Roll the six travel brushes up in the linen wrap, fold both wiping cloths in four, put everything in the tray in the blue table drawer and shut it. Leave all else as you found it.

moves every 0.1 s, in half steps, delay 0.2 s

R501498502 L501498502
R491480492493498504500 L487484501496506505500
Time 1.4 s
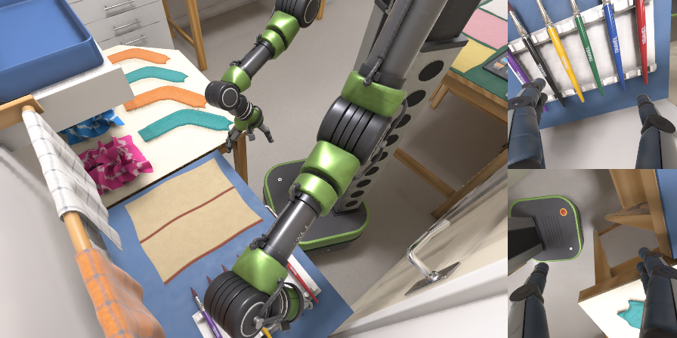C556 R492687405500600500402500478126t500425646i512574647m488574647e529602463 L507668272500600500598500522126t500575645i512426647m488426647e541594336

R472454475482496513500 L464464498491516512500
R456432463473490520500 L444450502488526516500
R448426461467486523500 L435448512491532517500
R445428465467482523500 L438454524494536517500
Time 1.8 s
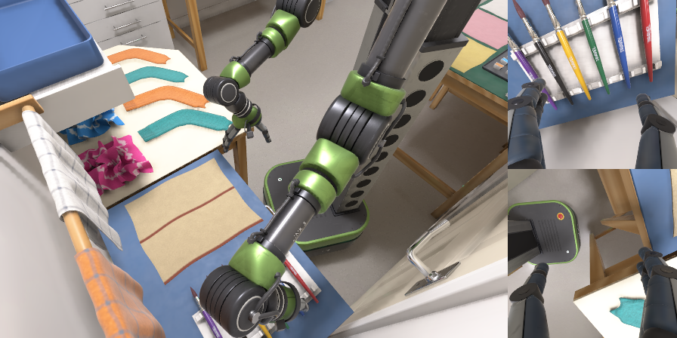C556 R488681401494599491403492476126t500425646i512574647m488574647e530602464 L501663272494600496599506514126t500575645i512426647m488426647e541595339

R445432469467482523500 L440460532497538515500
R448434474467480523500 L443466537499540514500
R451436480470478524500 L446470543501542513500
R453438486471474526500 L450472549501542513500
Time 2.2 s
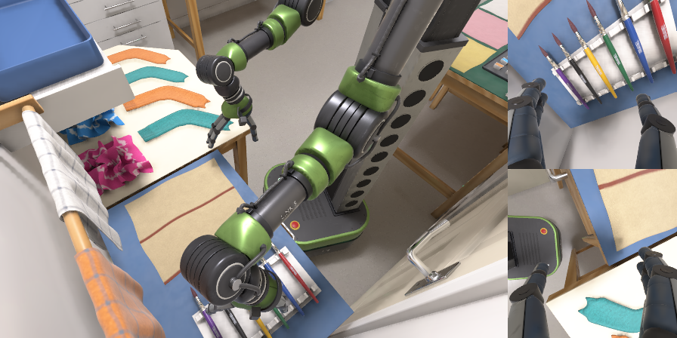C556 R477668394482594470409473469126t500425646i512574647m488574647e531603467 L489656276484599496598516490126t500575645i512426647m488426647e541597343

R455440489474474527500 L454472552500542512500
R455442494476474527500 L457476554501542509500
R457442497476472527500 L458476556502544508500
R460444502479472528500 L462478559502544508500
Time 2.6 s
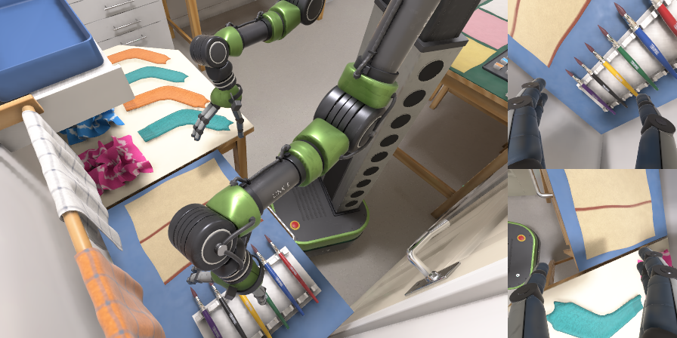C556 R468657391475583451421453461126t500425646i512574647m488574647e533603470 L480651285477597502591522465126t500575645i512426647m488426647e541598348

R464446505482470529500 L468480560501544506500
R467448510485470530500 L470482561501544506500
R470448512487470530500 L474482559501544506500
R472450516489470529500 L478482561502546503500
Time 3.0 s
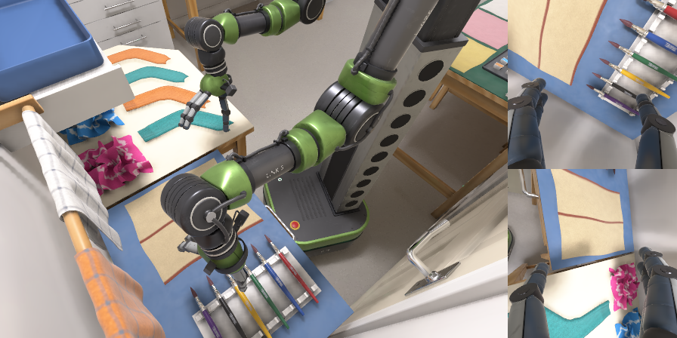C556 R461647391472572436438436454126t500425646i512574647m488574647e534604472 L473648296475596510577526441126t500575645i512426647m488426647e543599353

R474454519492470530500 L479482560500546504500
R476458523494470529500 L482484561499544503500
R478460526496470530500 L484486560499544503500
R480462530499468531500 L486484561501544502500
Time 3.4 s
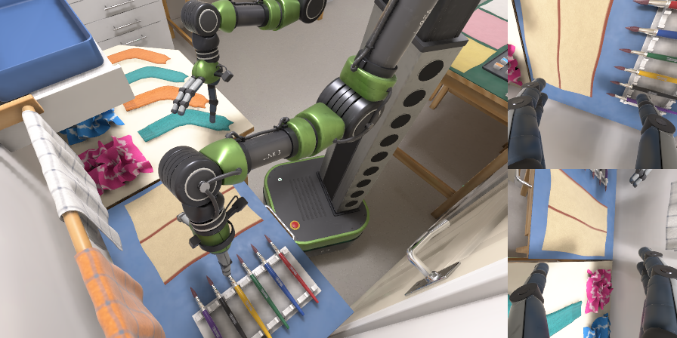C556 R456638394473563427461423449126t500425646i512574647m488574647e535604473 L469645307476596517556528422126t500575645i512426647m488426647e545601357

R481466532499468531500 L490486559499544503500
R485468534501468530500 L493486557498544501500
R487472537505468529500 L495488556498546501500
R489474541508468530500 L495486556498546501500
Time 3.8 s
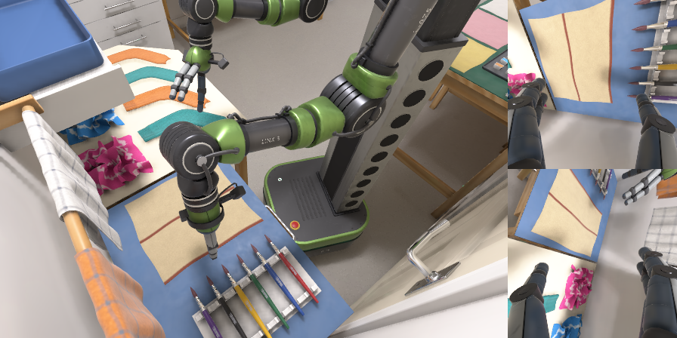C556 R453632398477558422483418445126t500425646i512574647m488574647e536604474 L467643316480596522536528411126t500575645i512426647m488426647e546601359

R490478543510468529500 L499488554498544501500
R492480546511468528500 L500488553496544500500
R491482549511468528500 L501488550496544500500
R493486552515468526500 L502488552496544500500
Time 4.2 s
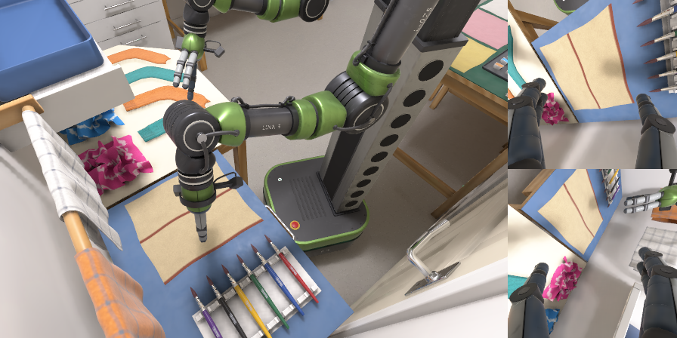C556 R450627406484558420514421440126t500425646i512574647m488574647e537604476 L466641327488596525505526404126t500575645i512426647m488426647e549602363

R494490554517470525500 L503488549494544501500
R495492556519470526500 L505488548493544500500
R495494560521470525500 L507488544493544500500
R496494562523468524500 L506488543493542500500
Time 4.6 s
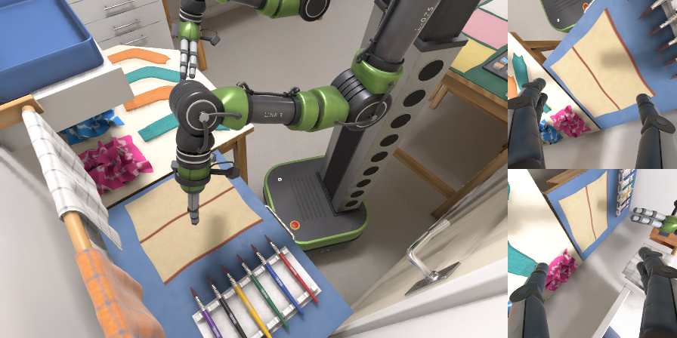C556 R449626415489563423535430438126t500425646i512574647m488574647e538604477 L466639335494597524482522404126t500575645i512426647m488426647e551603365

R497498566524470521500 L507488540493542500500
R498500568525470520500 L507490540493542500500
R499500570529470518500 L509490539491542501500
R500500572531470517500 L508490537491542501500
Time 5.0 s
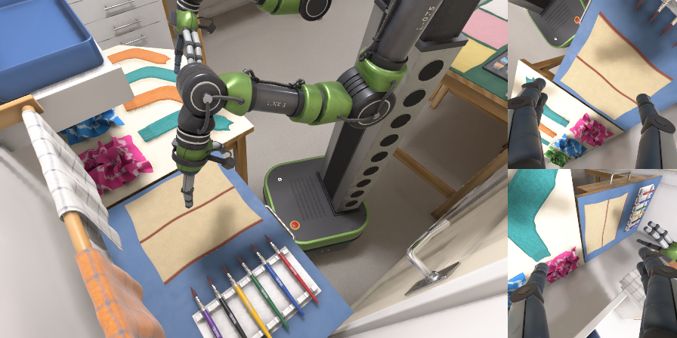C556 R448625426494572430557445438126t500425646i512574647m488574647e540604477 L467637342501598520457518412126t500575645i512426647m488426647e554603367

R499500574531472517500 L509488536491542501500
R501502578531472514500 L508488534491540501500
R500500581533472513500 L507488533489540502500
R501500582535474512500 L507488533489540502500
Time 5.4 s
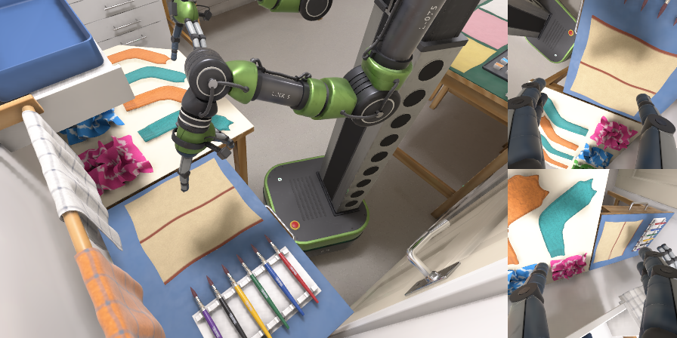C556 R447626440497583444573464442126t500425646i512574647m488574647e541604478 L468635349505599513435513425126t500575645i512426647m488426647e558604369

R502500584534474511500 L508488530489540502500
R505500585535474510500 L508488530488538503500
R506496587536474507500 L507488528488538503500
R506496587538474506500 L507488528488538503500
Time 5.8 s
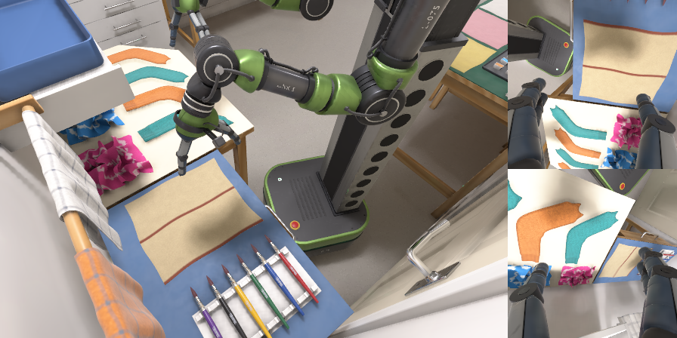C556 R447626455499592462584481450126t500425646i512574647m488574647e542604478 L469633355507600504418508443126t500575645i512426647m488426647e561604370

R507494588537476504500 L506486527488538503500
R509492587539476503500 L505486525488536503500
R509490587538478501500 L503486526488534503500
R508492567530484499500 L504490519490526503500
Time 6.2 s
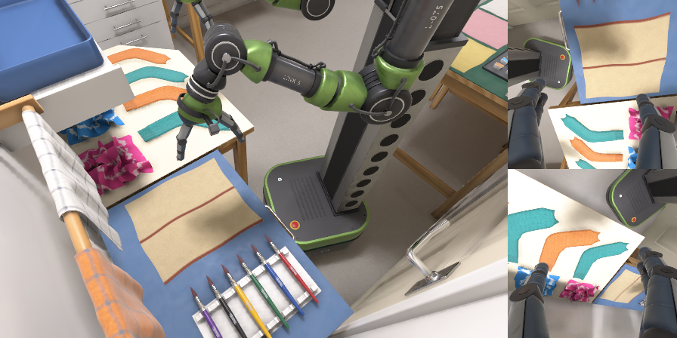C556 R448626472499599484592494461126t500425646i512574647m488574647e543604478 L470631359505600494407503464126t500575645i512426647m488426647e565604370

R505494536516492500500 L504494511494516501500
L502498503498506501500
hold
hold
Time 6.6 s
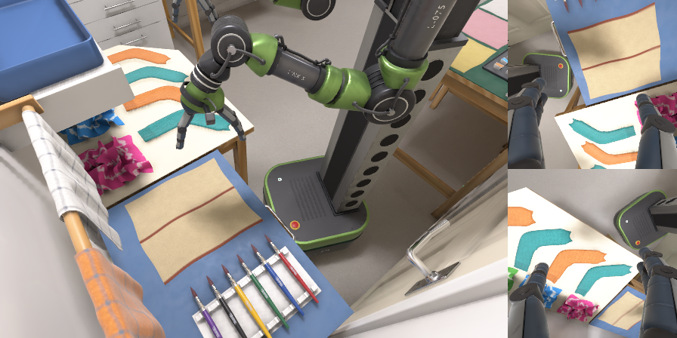C556 R449625483500600500595500470126t500425646i512574647m488574647e544604478 L470630362503599488402500478126t500575645i512426647m488426647e567604370

hold
R503500501
hold
L504498500
hold
L504498500
hold
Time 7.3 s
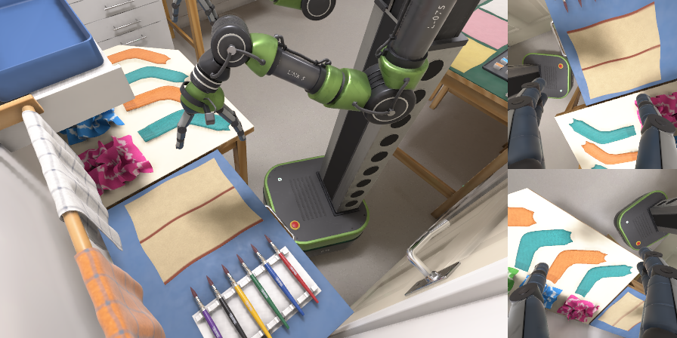C556 R449625483500600500595500470126t500425646i512574647m488574647e544604478 L470630362503599488402500478126t500575645i512426647m488426647e567604370

hold
B500501501
B500505510
B501511525
B501519540
B501525553
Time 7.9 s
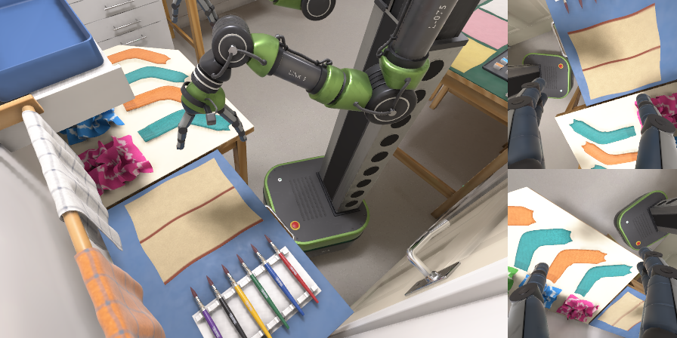C556 R448625481500600500596500471126t500425646i512574647m488574647e544604477 L471629361503599488403500477126t500575645i512426647m488426647e568604370

B500530563
B500532568
B500532568
B500530564
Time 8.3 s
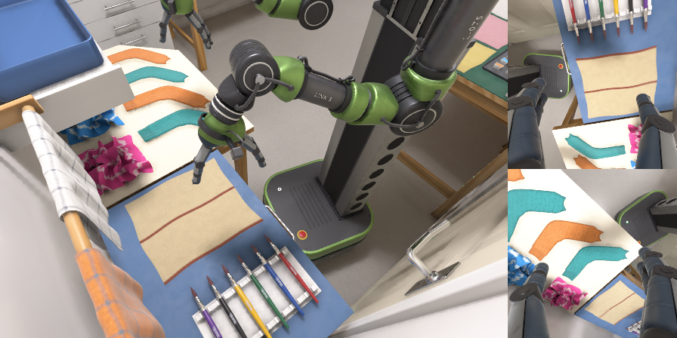C556 R444625451500600500599500485126t500425646i512574647m488574647e539604462 L485630336505599489407500463126t500575645i512426647m488426647e579604360

R502498506500500500500 B500526556
B501520544
B501513529
B500506513
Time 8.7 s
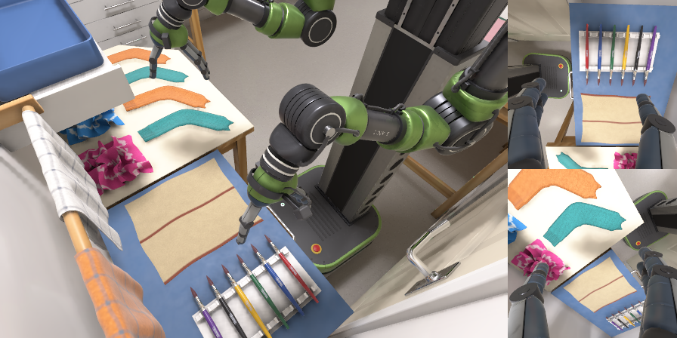C556 R446624410500600500600500506126t500425646i512574647m488574647e536604439 L510630305507599490417500444126t500575645i512426647m488426647e598604348

hold
hold
hold
hold
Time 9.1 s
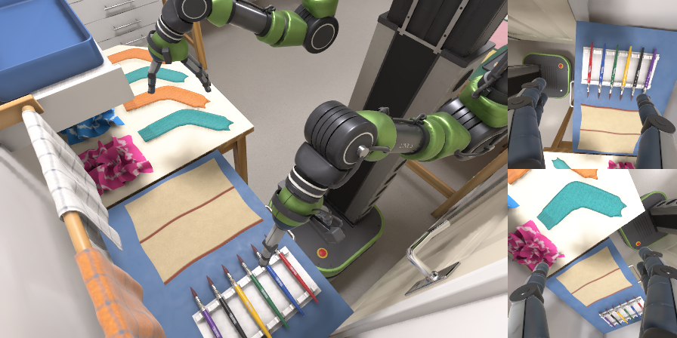C556 R447625403500600500600500510126t500425646i512574647m488574647e536604437 L515630301507599490419500441126t500575645i512426647m488426647e600604347

hold
E499500
E485497
E457491
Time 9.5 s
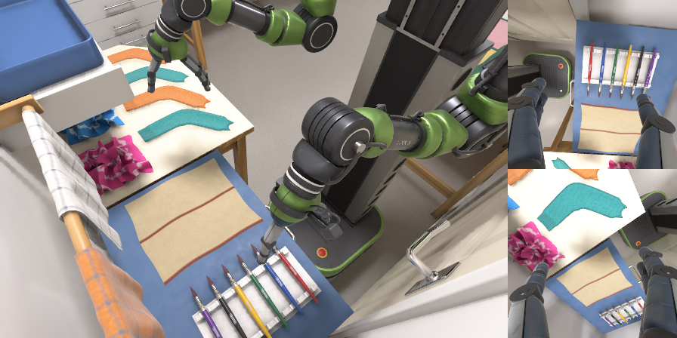C556 R447625403500600500600500510126t500425646i512574647m488574647e536604437 L515630301507599490419500441126t500575645i512426647m488426647e600604347

E422483
E393476
E375472
E374472
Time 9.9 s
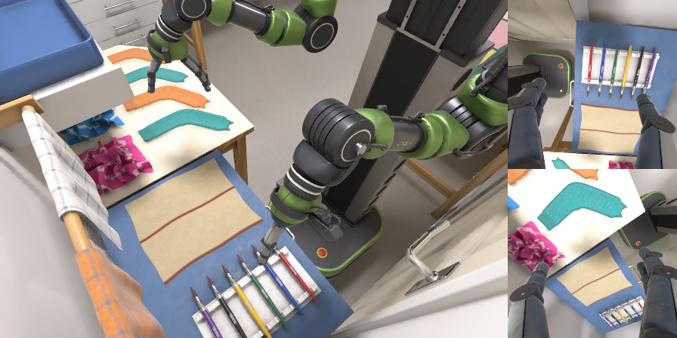C556 R447625403500600500600500510126t500425646i512574647m488574647e536604437 L515630301507599490419500441126t500575645i512426647m488426647e600604347

E388476
E418482
hold
hold
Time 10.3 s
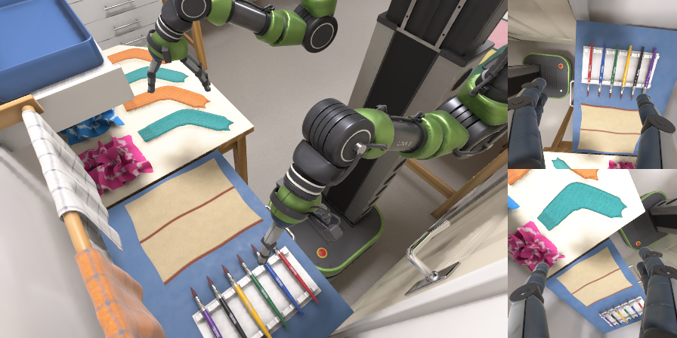C556 R447625403500600500600500510126t500425646i512574647m488574647e536604437 L515630301507599490419500441126t500575645i512426647m488426647e600604347

hold
hold
hold
hold
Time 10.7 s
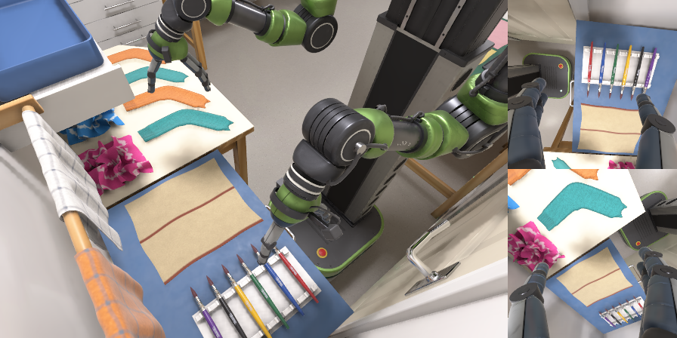C556 R447625403500600500600500510126t500425646i512574647m488574647e536604437 L515630301507599490419500441126t500575645i512426647m488426647e600604347

hold
R502500501 L502500501
R502510501e500512500 L502510501e500512500
R502524501e500526500 L502526501e500526500
R502542501e500540500 L502542501e500540500
R502554501e503546502 L502554501e502546501
R503558500e503548502 L503556500e502548501
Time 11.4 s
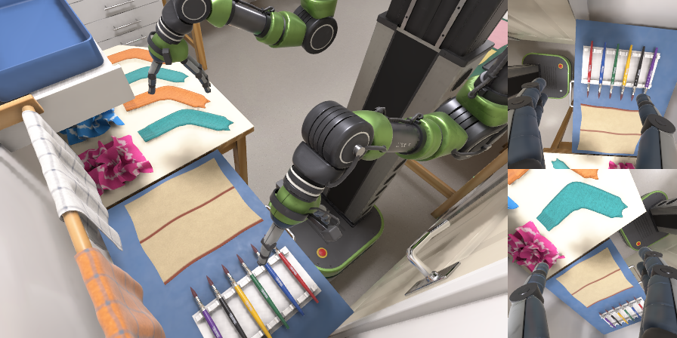C556 R447627403500600500600500510126t500425646i512574647m488574647e536606437 L515632301507599490419500441126t500575645i512426647m488426647e600606347

R503552500e502548501 L503552500e502548501
R502546501e500548500 L503548500e500548500
R502544501e500548500 L502546501e500548500
R502546501e498548499 L502546501e500548500
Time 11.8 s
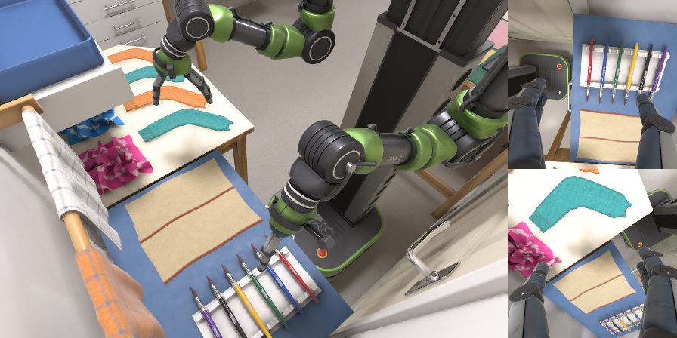C556 R447637403500600500600500510126t500425646i512574647m488574647e537614437 L515642301507599490419500441126t500575645i512426647m488426647e601614347

R502546501e500548500 L502546501e500548500
R502546501e500548500 L502546501e500548500
R502546501e500548500 L502546501e500548500
R502544501e498548499 L502544501e498548499
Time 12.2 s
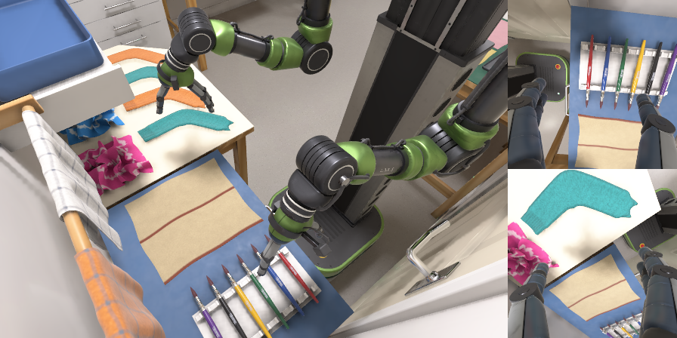C556 R447645403500600500600500510126t500425646i512574647m488574647e537623437 L515650301507599490419500441126t500575645i512426647m488426647e601623347

R502536501e494548498 L502536501e496548499
R502522501e494536498 L502522501e494536498
hold
hold
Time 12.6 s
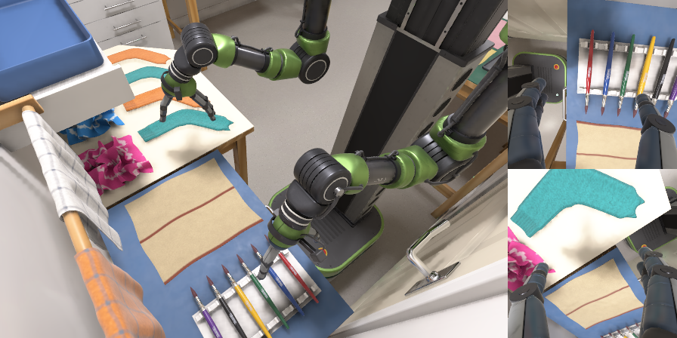C556 R447653403500600500600500510126t500425646i512574647m488574647e537632437 L515658301507599490419500441126t500575645i512426647m488426647e601632347

hold
Lt500494500i500506500m500506500
L503502500t500488500i500512500m500512500
L503504500t500488500i500512500m500512500
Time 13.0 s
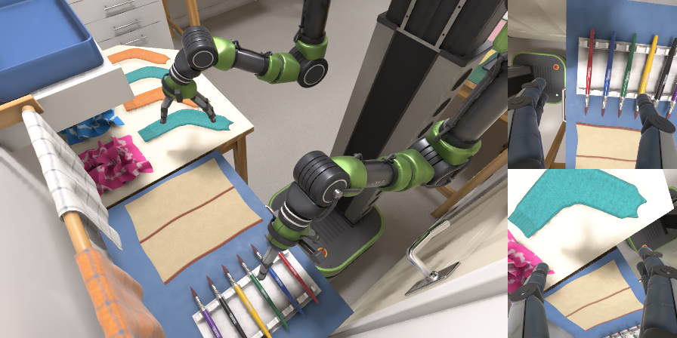C556 R447655403500600500600500510126t500425646i512574647m488574647e536634437 L515660301507599490419500441126t500575645i512426647m488426647e600634347

L504508501t500489500i500511500m500511500
L503508502t500489500i500511500m500511500
R503498500 L503510502t500489500i500511500m500511500
L503510502t500489500i500511500m500511500
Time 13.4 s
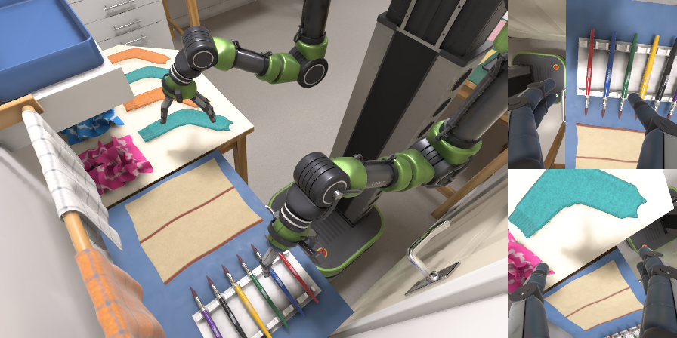C556 R447655403500600500600500510126t500425646i512574647m488574647e536634437 L515661301507599490419500441103t500561646i512441647m488441647e601634347

L504510501t500489500i500511500m500511500
L504508501t500489500i500511500m500511500
L504508501502500501500t500489500i500511500m500511500
L503510502t500489500i500512500m500512500
